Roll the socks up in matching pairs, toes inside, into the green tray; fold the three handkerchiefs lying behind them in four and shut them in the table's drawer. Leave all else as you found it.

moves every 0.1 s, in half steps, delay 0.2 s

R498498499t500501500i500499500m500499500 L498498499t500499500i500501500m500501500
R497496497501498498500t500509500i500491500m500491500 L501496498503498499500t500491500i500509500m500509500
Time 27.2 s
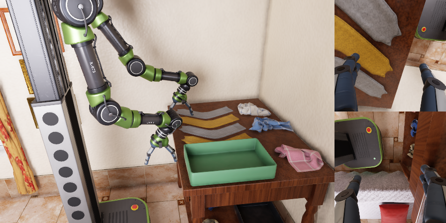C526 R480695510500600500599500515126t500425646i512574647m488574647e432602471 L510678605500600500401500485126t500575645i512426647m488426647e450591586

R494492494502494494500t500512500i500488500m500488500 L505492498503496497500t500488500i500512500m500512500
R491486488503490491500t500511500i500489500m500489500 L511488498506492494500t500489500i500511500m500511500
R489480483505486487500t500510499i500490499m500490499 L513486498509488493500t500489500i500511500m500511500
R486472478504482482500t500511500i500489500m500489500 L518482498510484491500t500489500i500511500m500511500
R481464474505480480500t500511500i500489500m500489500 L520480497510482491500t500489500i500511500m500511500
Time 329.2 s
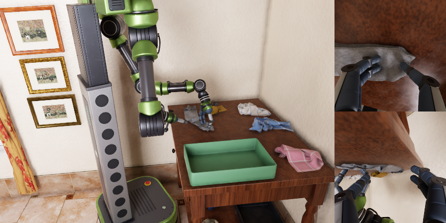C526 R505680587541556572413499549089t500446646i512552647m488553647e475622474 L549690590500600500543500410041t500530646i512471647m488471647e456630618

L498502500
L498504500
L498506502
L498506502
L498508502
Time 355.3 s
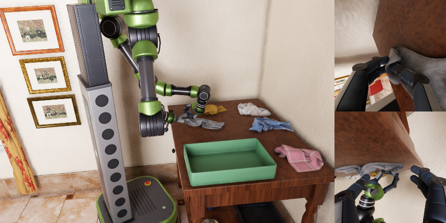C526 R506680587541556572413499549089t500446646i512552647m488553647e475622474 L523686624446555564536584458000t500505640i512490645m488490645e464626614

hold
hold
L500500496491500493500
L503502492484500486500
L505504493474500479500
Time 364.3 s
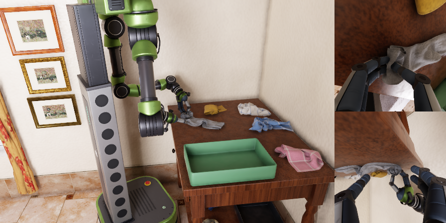C526 R505680587541556572413500549089t500446646i512552647m488553647e475622474 L522687626522594474561466429001t500509642i512490645m488491644e418637623

L511482489531498526500
L510484487531498526500i500520490
L512484487531498526500
L510486487531498526500
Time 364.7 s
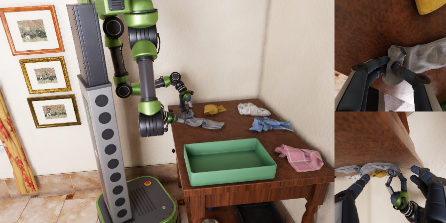C526 R505680587541556572413500549089t500446646i512552647m488553647e475622474 L523685624508599490565487425001t500509642i512490645m488491645e423637624

L512488485531498526500
L512488485531498526500
L512490483531496526500
L514490484531496526500
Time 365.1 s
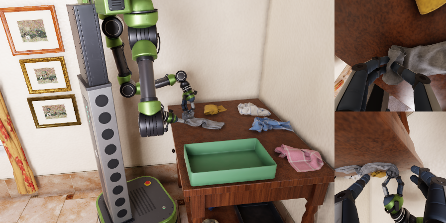C526 R505680587541556572413500549089t500446646i512552647m488553647e475622474 L525683623494600507566509425001t500508641i512490645m488491645e431637624

L514492484531496524500t500478488
L514494484533496524500
L514496482533496524500
L514498482533496524500m500520490
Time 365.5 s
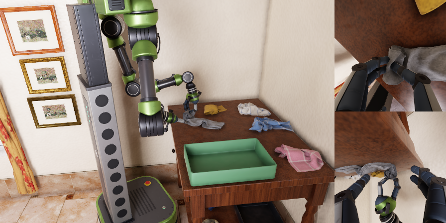C526 R505680587541556572413500549089t500446646i512552647m488553647e475622474 L527682621480595523565530430000t500508641i512490645m488491645e441635623

L516498482531496524500
L516500484531496524500
L516500484531496524500
L516500482533496524500
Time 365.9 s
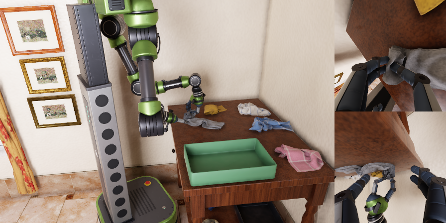C526 R505680587541556572413500549089t500446646i512552647m488553647e475622474 L529682618467586539561551439000t500507641i512490645m488490645e451632619

L516502482534496522500
L517504480534496522500
L516506482532498522500
L514506484528498520500
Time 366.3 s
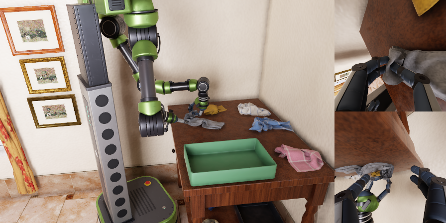C526 R505680587541556572413500549089t500446646i512552647m488553647e475622474 L531682616455573552554568450000t500507641i512490645m488490645e462627614

L512506485524498515500i500521489
Lm500521489
hold
hold
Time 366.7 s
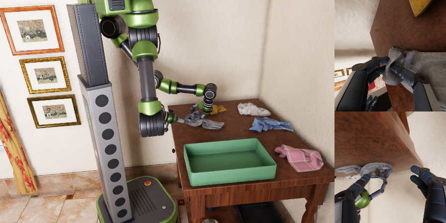C526 R506680587541556572413499549089t500446646i512552647m488553647e475622474 L534683614447558562546581463000t500507641i512490645m488490645e473619609

hold
L498498500500500500500
hold
hold
L500500500492496501500
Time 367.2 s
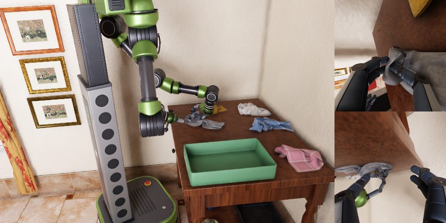C526 R505680587541556572413500549089t500446646i512552647m488553647e475622474 L534683613446555563545583466000t500507641i512490645m488490645e476617607

L502500498486490500500
L506502497478486501500
L508502497476486499500
L509504495475490491500
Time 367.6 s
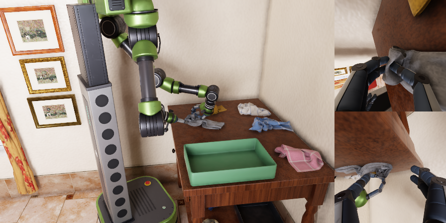C526 R505680587541556572413499549089t500446646i512552647m488553647e475622474 L535683613445557561545582465000t500507641i512490645m488490645e476617608

L509504493474494483500
L505498495471498472500t500486493i500515493m500515493
L502494496470500466500t500499500i500504498m500504498
L498492500472500466500t500508504i500496501m500496501
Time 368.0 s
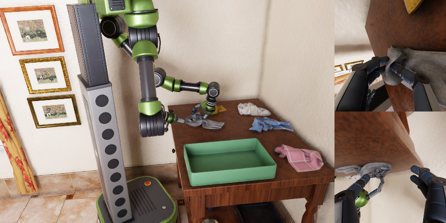C526 R506680587541556572413499549089t500446646i512552647m488553647e475622474 L536684611443566550550575457000t500507641i512490645m488490645e476618611

L496494500475500471500t500509504i500495501m500495501
L496496502479500477500t500509504i500495501m500495501
L498498502480500479500
L498500500479500475500t500502500i500499500m500499500
